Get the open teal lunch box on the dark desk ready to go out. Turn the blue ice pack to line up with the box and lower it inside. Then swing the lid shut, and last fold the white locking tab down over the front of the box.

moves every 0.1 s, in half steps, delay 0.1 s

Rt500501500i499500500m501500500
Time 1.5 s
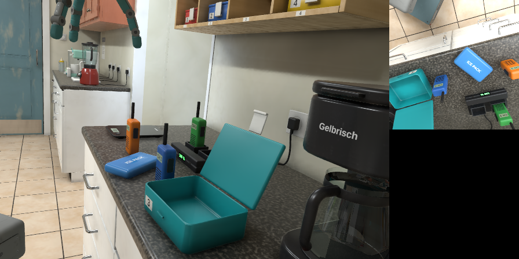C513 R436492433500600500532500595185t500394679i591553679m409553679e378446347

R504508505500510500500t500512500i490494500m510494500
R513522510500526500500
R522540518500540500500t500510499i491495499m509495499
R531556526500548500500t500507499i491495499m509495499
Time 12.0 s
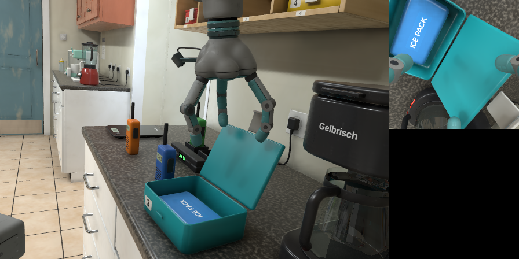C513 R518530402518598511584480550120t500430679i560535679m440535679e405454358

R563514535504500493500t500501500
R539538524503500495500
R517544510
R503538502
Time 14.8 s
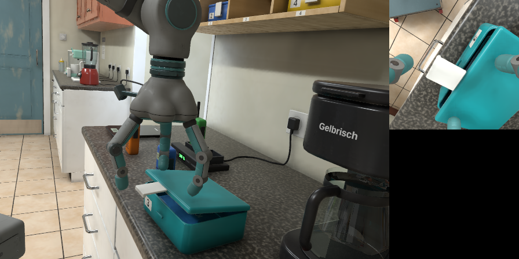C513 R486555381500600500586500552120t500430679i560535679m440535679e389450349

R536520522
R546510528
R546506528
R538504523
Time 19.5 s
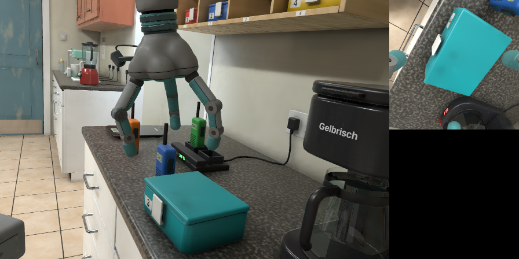C513 R490534384518598510584479549139t500421679i569540679m431540679e377448343

done
